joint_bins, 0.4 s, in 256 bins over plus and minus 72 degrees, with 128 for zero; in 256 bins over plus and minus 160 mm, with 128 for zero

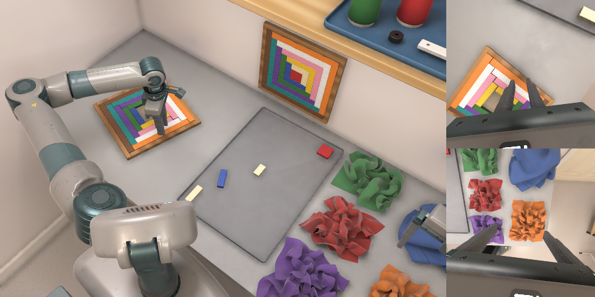R joints 109 58 -86 112 -73 104 -124, 520 -333 282, 0 0 -100, 0 -100 0, 128. L joints 74 85 -79 113 86 -86 -26, 456 535 66, 0 1 -100, -81 -59 0, 31. Torso joints 630. Camera -31 -240 1172, 42 41 -81, 70 -72 -1

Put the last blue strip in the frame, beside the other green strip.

128 128 128 128 128 128 128 255 133 115 124 142 125 125 205 61 129
